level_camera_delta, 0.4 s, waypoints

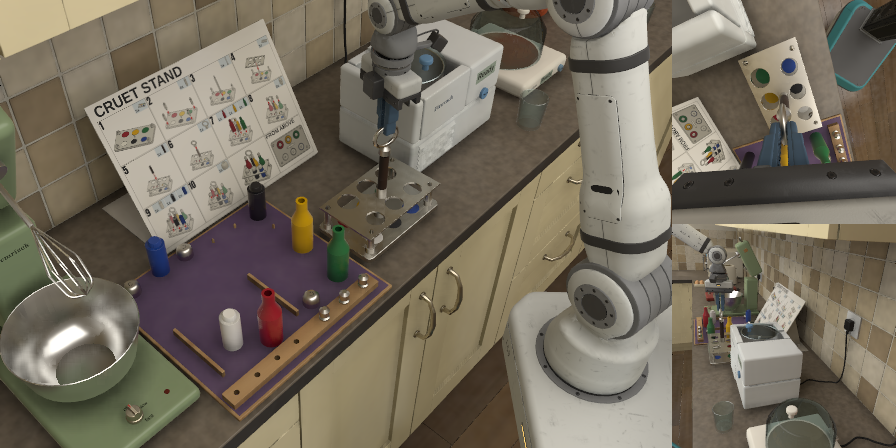R 99 779 1031, 0 100 0, 54 0 -84, 7. Base. Camera 1011, 1 70 71, 100 -1 0

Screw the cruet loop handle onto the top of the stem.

R501500500502609500493 B500500500
